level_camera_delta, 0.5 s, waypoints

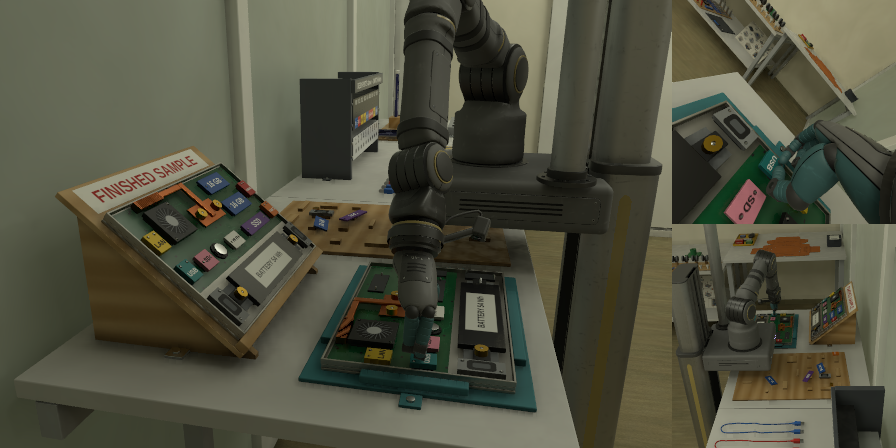R 93 332 566, 0 100 0, -21 0 -98, 0, tips 15 28 91, 16 46 92, 6 36 62. Base. Camera 1124, 0 30 95, 100 1 0

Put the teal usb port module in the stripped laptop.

R500518500500500500499t500507500i501496499m500500500
